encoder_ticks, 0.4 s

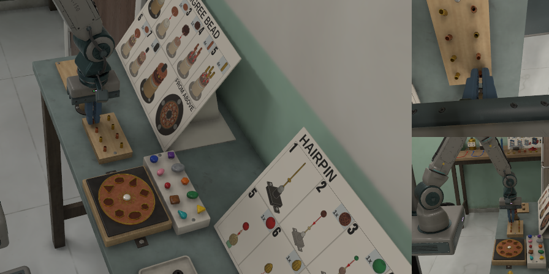R joints -32 31 -13 127 17 24 98, 428 144 39, 0 0 -100, -100 4 0, 6. Torso joints 563. Base. Camera 105 -792 984, 41 59 -70, 88 -45 15
1680,2404,1902,3490,2243,2317,3158,6,563,0,0,2048

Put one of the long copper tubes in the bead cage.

1647,2365,1874,3480,2224,2368,3186,6,563,0,0,2048
